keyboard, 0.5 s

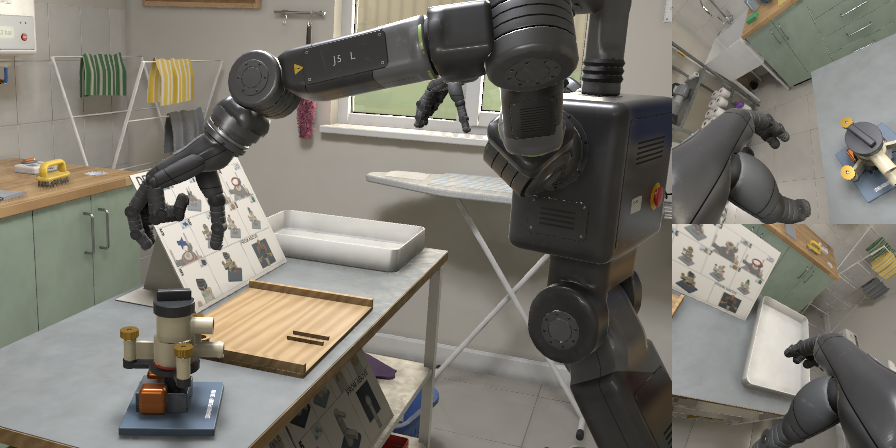R 237 169 1680, 0 100 0, -79 0 61, 96, tips 15 -12 123, 21 106 124, 4 106 125, -13 107 122, -28 104 102. L -185 250 943, 0 100 0, 100 0 -1, 71, tips 16 -4 124, 24 -90 126, 7 -89 126, -10 -40 66, -21 -39 60. Base. Camera 539, 1 23 97, 100 -4 0

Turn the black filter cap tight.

L> d2 r3 s5 q2
